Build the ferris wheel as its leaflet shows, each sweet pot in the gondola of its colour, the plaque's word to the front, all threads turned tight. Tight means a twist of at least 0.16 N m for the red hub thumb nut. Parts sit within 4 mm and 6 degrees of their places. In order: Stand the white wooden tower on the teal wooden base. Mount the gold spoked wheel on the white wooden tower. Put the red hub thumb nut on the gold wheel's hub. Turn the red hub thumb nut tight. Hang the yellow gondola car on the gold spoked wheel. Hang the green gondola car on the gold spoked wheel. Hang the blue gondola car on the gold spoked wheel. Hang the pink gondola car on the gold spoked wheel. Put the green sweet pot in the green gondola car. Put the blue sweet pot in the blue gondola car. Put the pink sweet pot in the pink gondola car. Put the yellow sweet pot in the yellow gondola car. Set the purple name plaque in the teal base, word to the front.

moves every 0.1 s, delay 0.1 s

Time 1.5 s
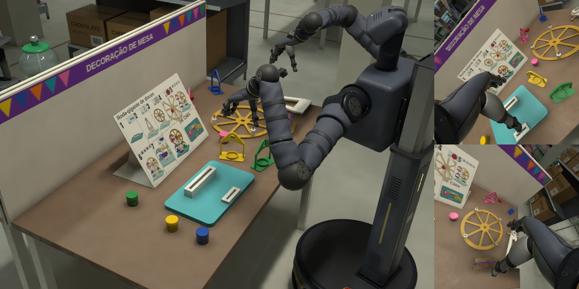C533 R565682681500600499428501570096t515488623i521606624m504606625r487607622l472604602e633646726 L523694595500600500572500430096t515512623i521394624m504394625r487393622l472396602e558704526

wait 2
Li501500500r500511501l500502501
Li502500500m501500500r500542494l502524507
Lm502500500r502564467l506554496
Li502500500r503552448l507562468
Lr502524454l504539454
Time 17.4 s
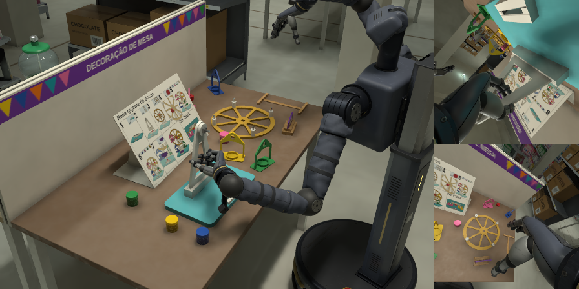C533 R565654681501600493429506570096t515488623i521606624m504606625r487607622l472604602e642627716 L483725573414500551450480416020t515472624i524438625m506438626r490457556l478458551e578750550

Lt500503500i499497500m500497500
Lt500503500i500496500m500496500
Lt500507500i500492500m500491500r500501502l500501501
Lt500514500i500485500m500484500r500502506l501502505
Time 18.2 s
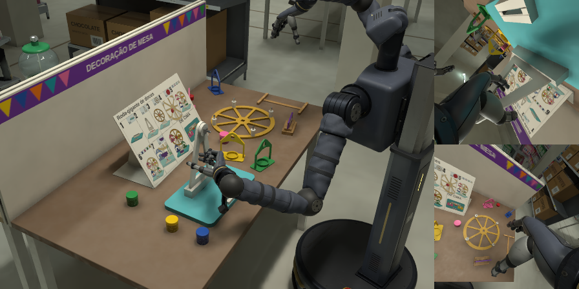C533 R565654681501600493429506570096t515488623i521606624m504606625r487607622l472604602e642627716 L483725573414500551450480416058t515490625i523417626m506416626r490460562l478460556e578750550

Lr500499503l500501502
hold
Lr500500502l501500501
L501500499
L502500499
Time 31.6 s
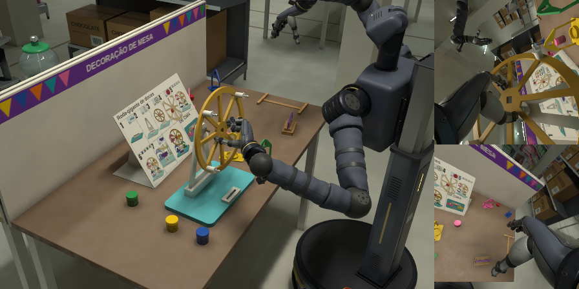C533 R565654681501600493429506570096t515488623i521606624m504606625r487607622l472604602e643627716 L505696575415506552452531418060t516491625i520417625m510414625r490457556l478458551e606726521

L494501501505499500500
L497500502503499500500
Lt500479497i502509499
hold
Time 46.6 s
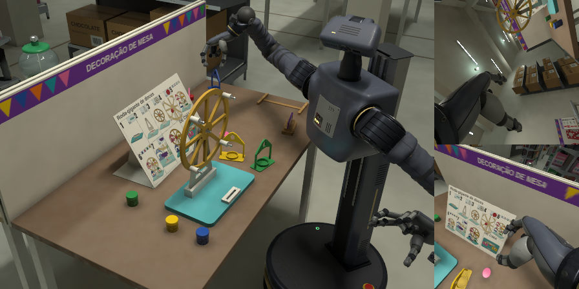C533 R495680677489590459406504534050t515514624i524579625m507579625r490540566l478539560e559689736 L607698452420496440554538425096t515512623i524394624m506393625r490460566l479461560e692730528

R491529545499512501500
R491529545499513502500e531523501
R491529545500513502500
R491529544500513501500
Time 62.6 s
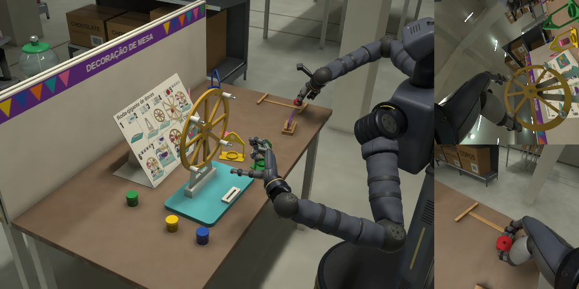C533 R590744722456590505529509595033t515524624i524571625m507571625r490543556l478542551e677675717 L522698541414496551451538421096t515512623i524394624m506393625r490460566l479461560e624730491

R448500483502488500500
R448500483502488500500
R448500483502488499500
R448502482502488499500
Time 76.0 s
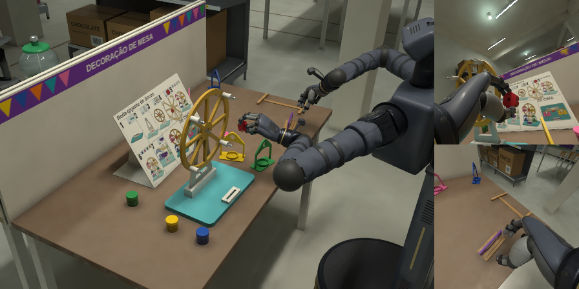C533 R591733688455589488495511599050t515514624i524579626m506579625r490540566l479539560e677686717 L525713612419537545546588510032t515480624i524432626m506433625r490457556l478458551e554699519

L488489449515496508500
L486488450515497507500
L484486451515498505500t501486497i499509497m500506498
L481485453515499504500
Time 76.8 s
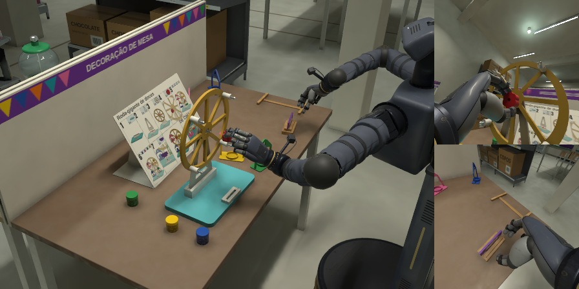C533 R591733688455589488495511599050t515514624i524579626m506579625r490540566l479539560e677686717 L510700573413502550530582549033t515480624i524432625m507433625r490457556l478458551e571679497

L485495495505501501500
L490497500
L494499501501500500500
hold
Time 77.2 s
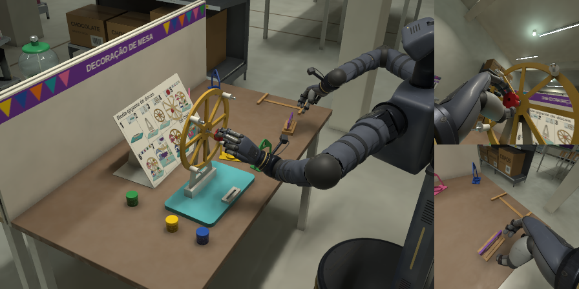C533 R591733688455589488495511599050t515514624i524579626m506579625r490540566l479539560e677686717 L505698571414498551530579553033t515480624i524432625m507433625r490457556l478458551e572678496

hold
hold
L496499503
L493499504
L493499504500499500500
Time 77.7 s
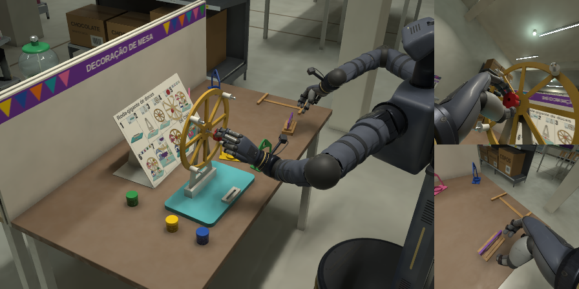C533 R591733688455589488495511599050t515514624i524579626m506579625r490540566l479539560e676686717 L504698571414498551530579554033t515480624i524432625m507433625r490457556l478458551e571679496

L494499503
hold
L499500501
hold
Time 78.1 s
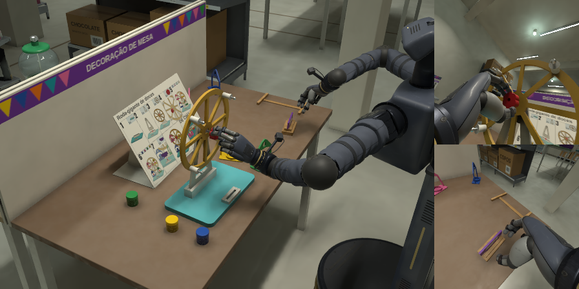C533 R591733688455589488495511599050t515514624i524579626m506579625r490540566l479539560e676686717 L501698572414498550529579554033t515480624i524432625m507433625r490457556l478458551e570680497

L499500500
hold
hold
hold
L497499502501501500500
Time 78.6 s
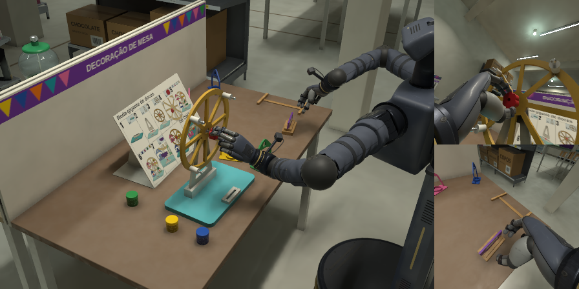C533 R591733688455589488495511599050t515514624i524579626m506579625r490540566l479539560e676686717 L501698572414498550529579554033t515480624i524432625m507433625r490457556l478458551e570680497

L494498504
L493498504
L494499503
L496499502
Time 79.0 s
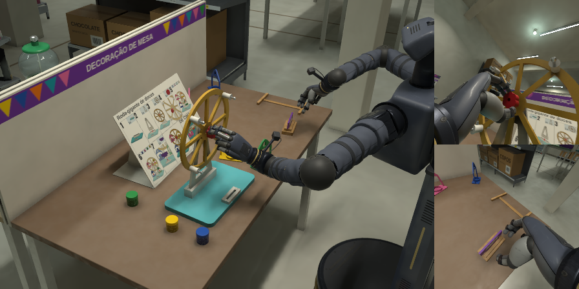C533 R591733688455589488495511599050t515514624i524579626m506579625r490540566l479539560e676686717 L498698574414498551530578554033t515480624i524432625m507433625r490457556l478458551e569681498

L498499502
hold
hold
L500500500
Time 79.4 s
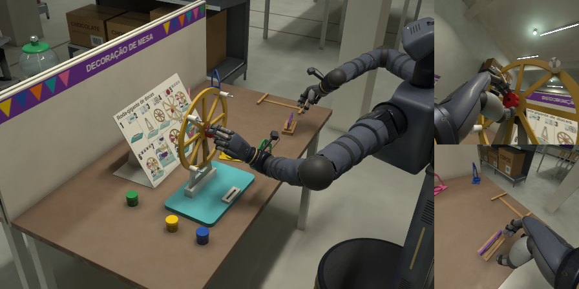C533 R591733688455589488495511599050t515514624i524579626m506579625r490540566l479539560e676686717 L497697574414498551530578554033t515480624i524432625m507433625r490457556l478458551e568682499

hold
hold
L498500501492500502500
L497500502488500502500
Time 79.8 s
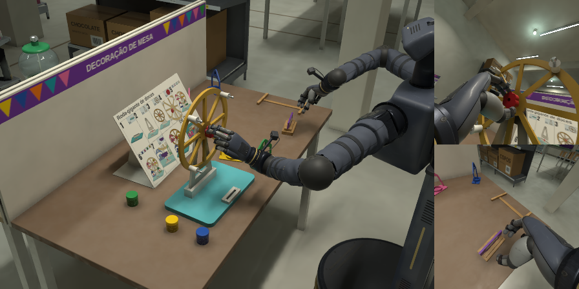C533 R591733688455589488495511599050t515514624i524579626m506579625r490540566l479539560e676686717 L497698575414498551530579553033t515480624i524432625m507433625r490457556l478458551e568682499

L496500501502500495500
L497500501514500489500
L497500502503500497500
L498499502488500507500
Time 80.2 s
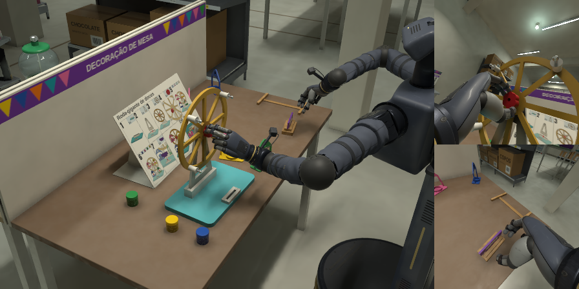C533 R591733688455589488495511599050t515514624i524579626m506579625r490540566l479539560e676686717 L496697575414502551535575556033t514480624i524432625m507432625r490457556l478458551e569681498

L499500501497500501500t502485498i499509498
L499501501512500493500m499505499
L499501502503500499500
L499501502487500507500t502484497
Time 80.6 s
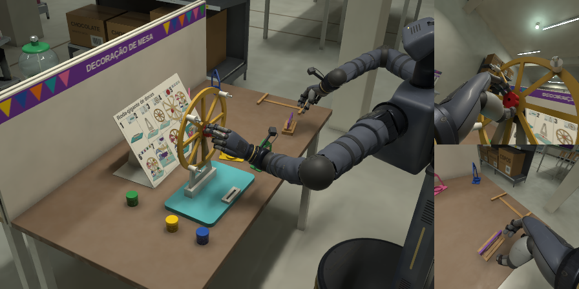C533 R591733688455589488495511599050t515514624i524579626m506579625r490540566l479539560e676686717 L495697576414502551535575556033t514480624i525432625m506432625r490457556l478458551e568681499

L499501500497500501500t503483496i498511497m500508497
L499502500512500493500t502481495i498512496
L499501501502500498500t501480495i498513496m500509497
L499501500486500507500
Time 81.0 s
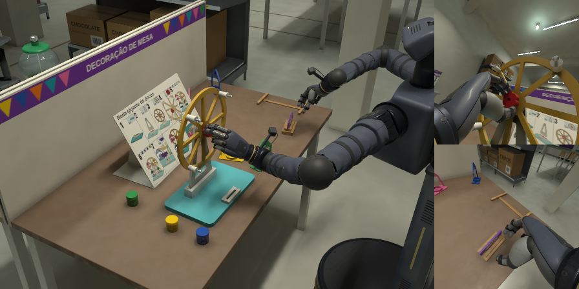C533 R591733688455588488495511599050t515514624i524579626m506579625r490540566l479539560e676686717 L495697576414502551535575556032t514479624i524432625m506432625r490457556l478458551e568681499

L499501500491500505500t503481496
L499501501504500498500
L499501501507500496500
hold
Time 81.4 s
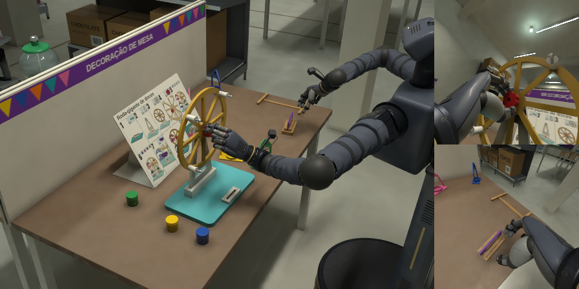C533 R591733688455589488495511599050t515514624i524579626m506579625r490540566l479539560e676686717 L495697576414502551532580551032t516479624i524432625m506433625r490457556l478458551e568681499

hold
L500501500
L501501500500500501500t501480496
L502501500501500501500
L502501499501500501500
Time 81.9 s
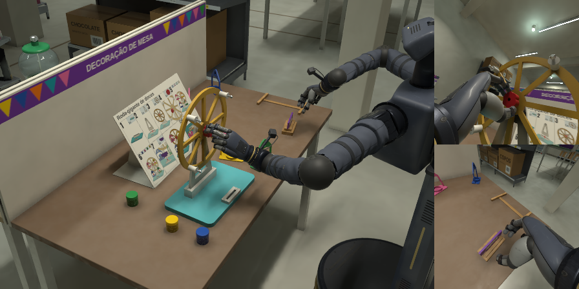C533 R591733688455589488495511599050t515514624i524579626m506579625r490540566l479539560e676686717 L496698575414502551532579552032t516479624i525432625m506433625r490457556l478458551e568681499

L502501499501500501500
L502501499501500501500
L502501499501500501500
L502501499501500502500
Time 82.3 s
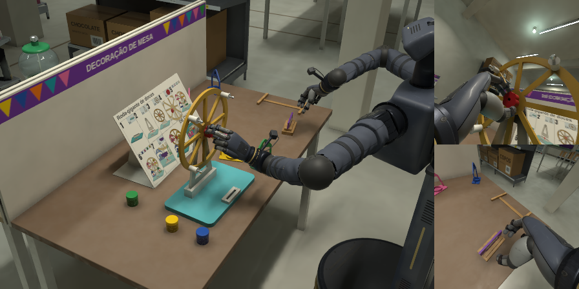C533 R591733688455589488495511599050t515514624i524579626m506579625r490540566l479539560e676686717 L497698575414500551531579553032t516479625i525432625m506433625r490457556l478458551e568681499

hold
hold
hold
L500500501482500511500
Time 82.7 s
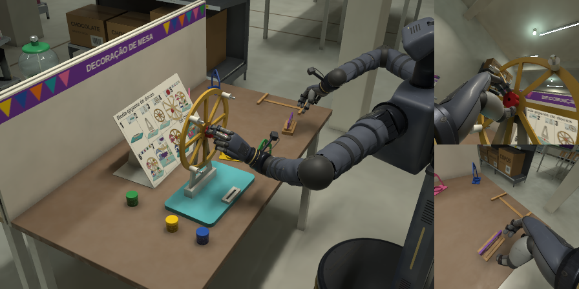C533 R591733688455589488495511599050t515514624i524579626m506579625r490540566l479539560e676686717 L497698575414498551530579554032t516479625i525432625m506433625r490457556l478458551e568682499

L500499501463499522500
L500500500456499526500
L500500500455499527500
L500500501455499527500e513487490
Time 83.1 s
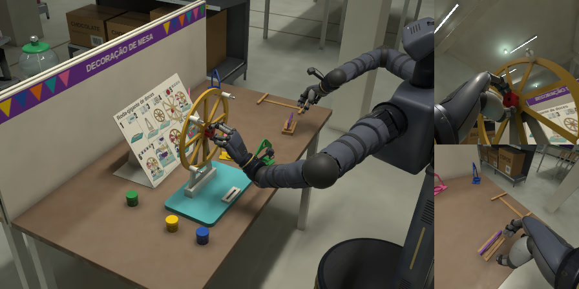C533 R591733688455589488495511599050t515514624i524579626m506579625r490540566l479539560e676686717 L497698575414498551502600507032t516479625i524432625m506433625r490457556l478458551e570679497

L500500501456499527500
L501501501456500526500
L501501501456500526500
L500501501456500526500
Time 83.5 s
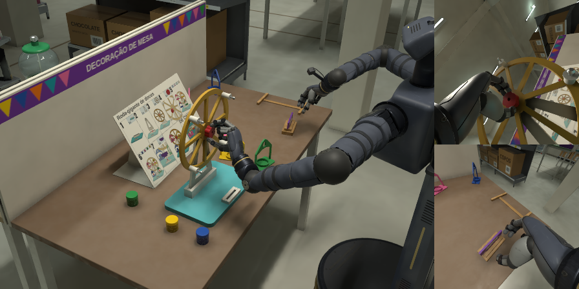C533 R591733688455589488495511599050t515514624i524579626m506579625r490540566l479539560e676686717 L497697575414498551466576445032t515479625i524432625m506433625r490457556l478458551e576672493

L500501501456499526500
L500501501456499526500
L500502501456500526500
L500502500456500526500
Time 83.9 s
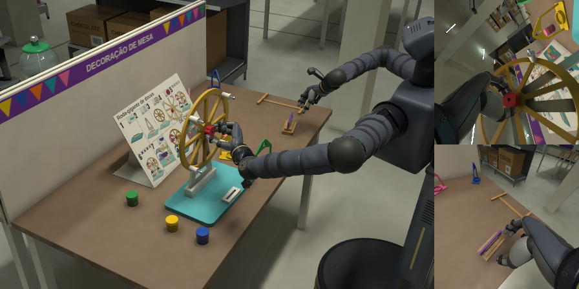C533 R591733688455589488495511599050t515514624i524579626m506579625r490540566l479539560e676686717 L497698576414498550450509414032t515479625i524432625m506433625r490457556l478458551e583662491

L500502500456499526500
L499501500456499526500
L499501500456499525500e507453526
L499501500456499525500
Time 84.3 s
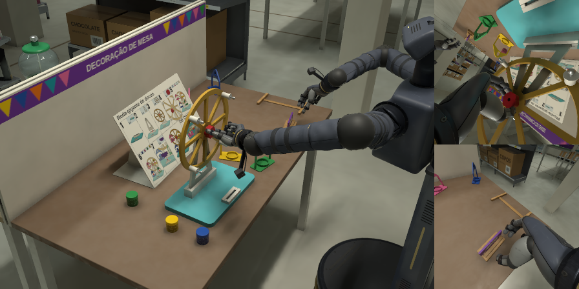C533 R591733688455589488495511599050t515514624i524579626m506579625r490540566l479539560e676686717 L497698576414497551462437432032t515480625i524432625m506433625r490457556l478458551e587647495

L500501500456499526500t501483496i498511497m500506498
L499501499456499526500t501480495m500507497e499480519
L499501499456499526500t501479495i498512497
L500502498455499526500
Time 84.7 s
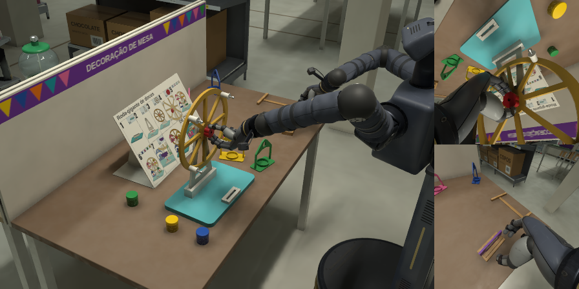C533 R591733688455589488495511599050t515514624i524579626m506579625r490540566l479539560e676686717 L497699576414498551495401488032t516480625i524432625m506433625r490457556l478458551e588633505

L500501499459499525500m500507498
L499500500475499515500
L499500500491499505500
L500500500499499501500
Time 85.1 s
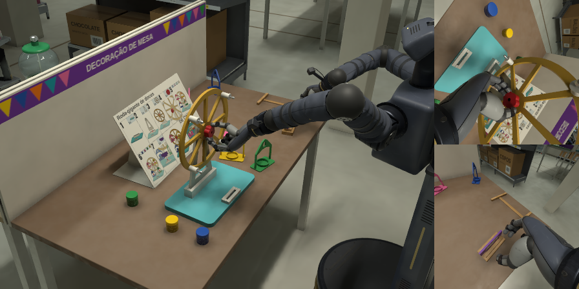C533 R591733688455589488495511599050t515514624i524579626m506579625r490540566l479539560e676686717 L497699575414499551523409535032t516480625i524433625m506433625r490457556l478458551e582634509

Lt500482496i498510497m500505498
L500500500t499485497i499509498m500504499
Lt499489498i499507498m500503499
Lt500496500i500502500m500501500
L501500499t500501500i500499500m500499500
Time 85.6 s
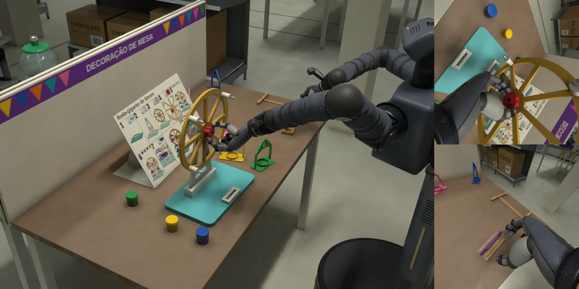C533 R591733688455589488495511599050t515514624i524579626m506579625r490540566l479539560e676686717 L497699575414498551523409536033t516480625i524432625m506433625r490457556l478458551e582634509

Lt500502500i500498500m500498500
L500500500t500503500i500497500m500497500
Lt500504500i500496500m500496500
Lt500506500i500491500m500490500r500502504l500501504
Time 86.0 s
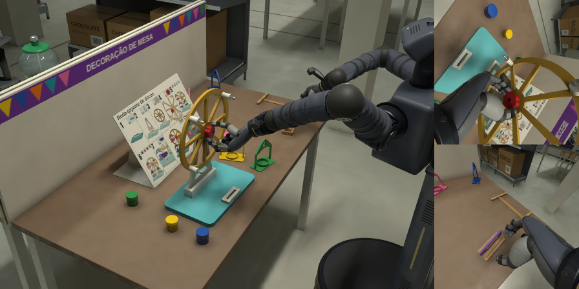C533 R591733688455589488495511599050t515514624i524579626m506579625r490540566l479539560e677686717 L497699575414498551523409535037t516483625i524430625m506431625r490457556l478458551e582634509

Lt500503500r500501504l500501503
Lt500500499r500502507l501502506
Ll501501503
Lr500500504
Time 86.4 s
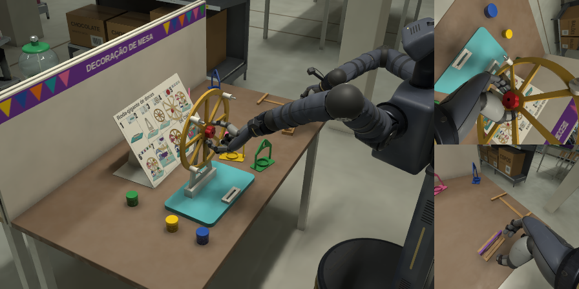C533 R591733688455589488495511599050t515514624i524579626m506579625r490540566l479539560e677686717 L497699575414498551523409535050t516487625i524421625m506421625r490458560l478460554e582634509

L501500499502500499500t499500500r500500502l500500502
L502500499508500496500r500500502
L502500499522501487500
L502501499536501478500r500500502l500500502e519498487
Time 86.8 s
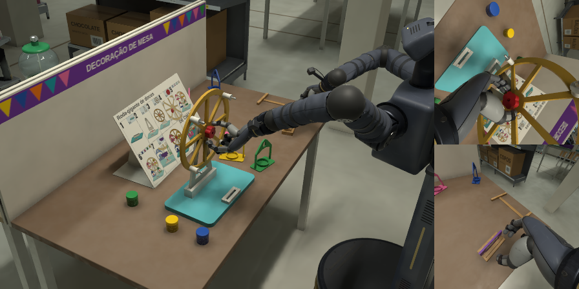C533 R591733688455589488495511599050t515514624i524579626m506579625r490540566l479539560e677686717 L497699575414498551520407531050t515486624i524421625m506421625r490459564l478461558e583635507

L502500499543501473500r500501501
L501499499545501473500l501500501
L500498500545501474500e500489511
L499499500545501474500
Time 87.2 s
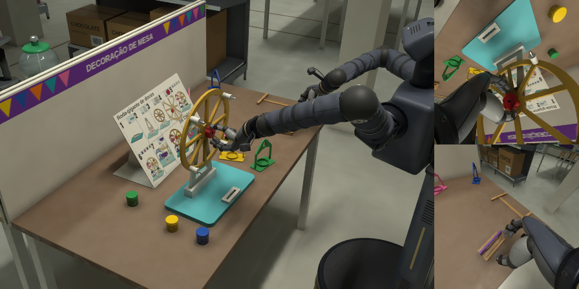C533 R591733688455589488495511599050t515514624i524579626m506579625r490540566l479539560e677686717 L498699575414499551485405472050t515486624i524421625m506421625r490460566l478461559e589632505

L500500499545502473500e486514497
L500501499545502473500
L500501500545501473500
L500501500545501473500
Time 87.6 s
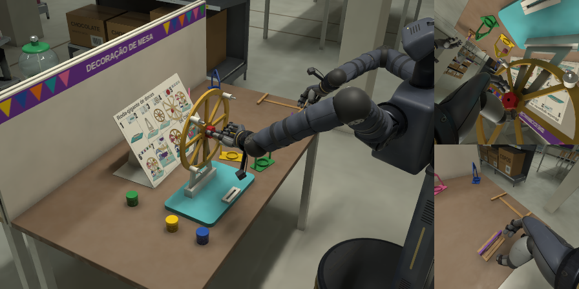C533 R591733688455589488495511599050t515514624i524579626m506579625r490540566l479539560e677686717 L498699575414498551455455423050t515486624i524421625m506421625r490460566l479461559e584636505

L500501500545501474500
L500501501545501474500
L500501501545501473500
L500501501545501473500
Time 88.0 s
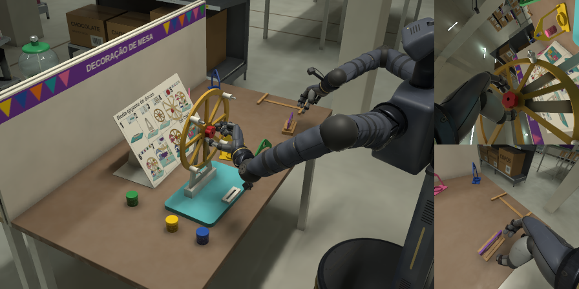C533 R591733688455589488495511599050t515514624i524579626m506579625r490540566l479539560e677686717 L498698574414498551451531418050t515486624i524421625m506421625r490460566l479461559e578653499

L501501501545501474500
L501501501545501474500
L500501501545500473500
L500501501544500473500
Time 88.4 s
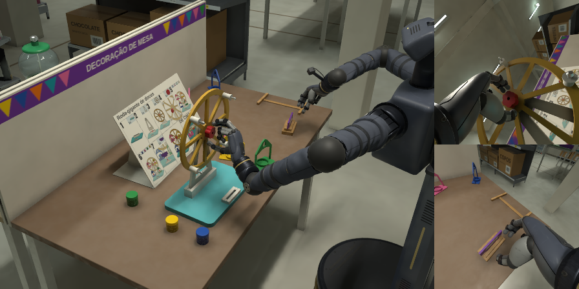C533 R591733688455589488495511599050t515514624i524579626m506579625r490540566l479539560e677686717 L498699574414498551475589462050t515486624i524421625m506421625r490460566l479461559e572667497

L501500501544501474500
L501500501543501474500
L501500501534500479500
L501500501524500486500
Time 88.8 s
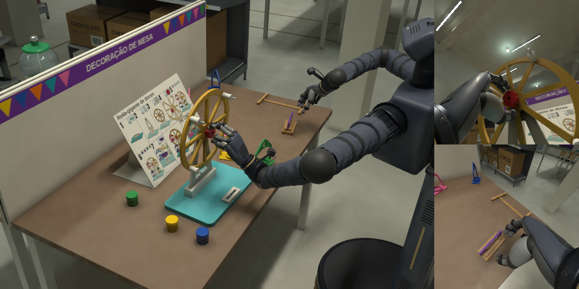C533 R591733688455589488495511599050t515514624i524579626m506579625r490540566l479539560e677686717 L498699574414498551514595526050t515486624i524421625m506421625r490460566l479461559e568677499

L500500501514500492500
L500499501507500496500
L500499500503500498500
hold
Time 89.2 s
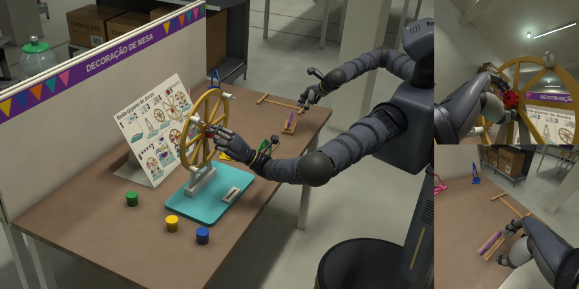C533 R591733688455589488495511599050t515514624i524579626m506579625r490540566l479539560e676686717 L498699575414498551527583549050t515486624i524421625m506421625r490460566l479461559e567679500

hold
hold
L499499501502500499500t500492500i500509500m500509500
L499499502505500497500t500488500i500512500m500512500
L499499502505500497500t500488500
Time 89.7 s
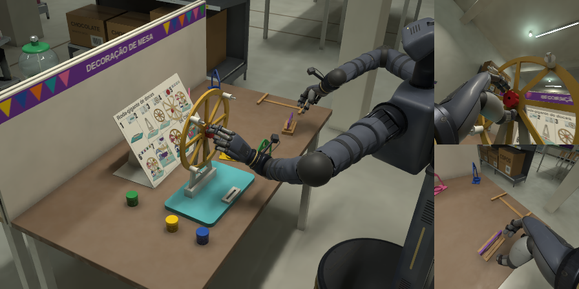C533 R591733688455589488495511599050t515514624i524579626m506579625r490540566l479539560e676686717 L498699575414498551528582551047t515485624i524423626m506422626r490460566l479461559e567680500

L499499501503500498500t500497499i499501499m500501499
Lt501491498i499503499m500503498r500499498l500500498
Lt502483496i498507498m500507497r500500497
L500500501499500501500t502483496i499508498m499508497l501500497
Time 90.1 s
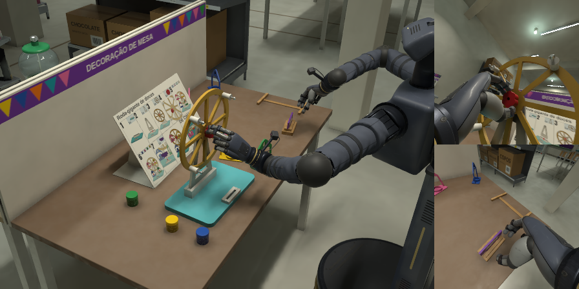C533 R591733688455589488495511599050t515514624i524579626m506579625r490540566l479539560e676686717 L497698575414498551531578555035t514478624i524428625m506428625r490460565l479461559e567680500

L500500500495500503500t503481496i499511498m499511497r500500497
L500499500480500512500r500500497l501499498
L500499500464499522500t502485497i499510498m500509498l500500498
L500500500457499526500t500487497i499508498m500506498r500500497l500500498
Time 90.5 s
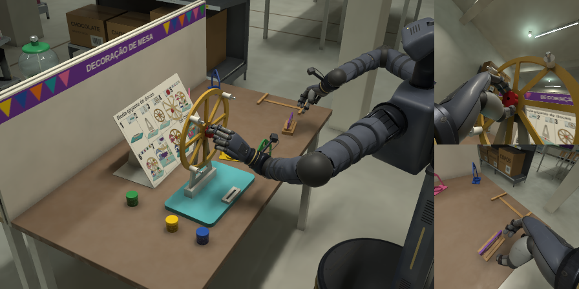C533 R591733688455589488495511599050t515514624i524579626m506579625r490540566l479539560e676686717 L497698575414498551524587544032t516477624i524429625m506430625r490460562l479460556e567679500

L501500500456499526500l500500498
L501500500456499526500r500499497l500499498
L500500500456500526500l500499498
L500500500456500526500r500499498l500499498
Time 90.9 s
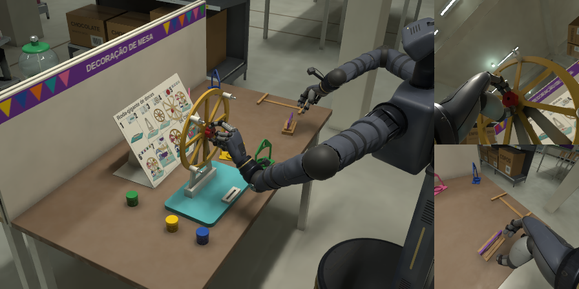C533 R591733688455589488495511599050t515514624i524579626m506579625r490540566l479539560e676686717 L497698575414498550487597481033t515477624i524429625m506430625r490460559l479460553e570671498

L500500501456500526500t500487497r500499498
L500500501456499526500l500499499
L500501501456499526500e514469502
L500501501456500526500i500507499r499498499
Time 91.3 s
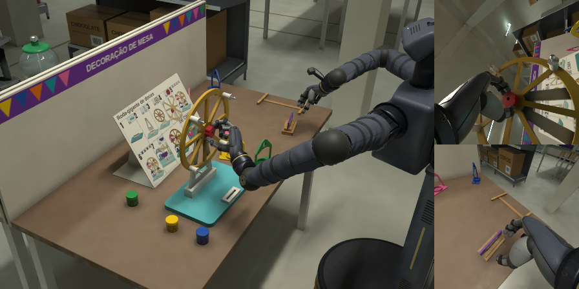C533 R591733688455589488495511599050t515514624i524579626m506579625r490540566l479539560e676686717 L497698575414498551459561432033t515477624i524429625m506430625r490459557l478459551e575658498

L500500500456500526500
L500500500456499526500
L500501501456499526500
L500501501456499525500
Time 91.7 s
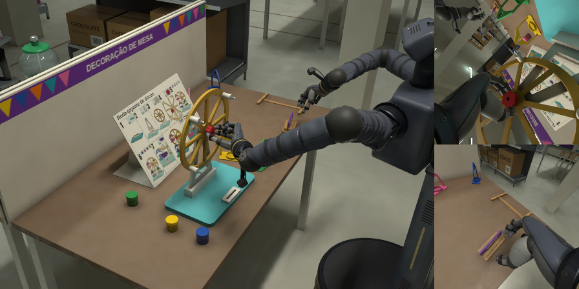C533 R591733688455589488495511599050t515514624i524579626m506579625r490540566l479539560e676686717 L497698575414498551450488414033t514478624i524430625m506430625r490457556l478458551e582643501

L500500500456499525500t502485497e514472514
L500500500456499526500t502482496i499507498
L500501500457499526500t502480495i499508498m500507498
L500501500456499525500t501479495i499509498e501505495
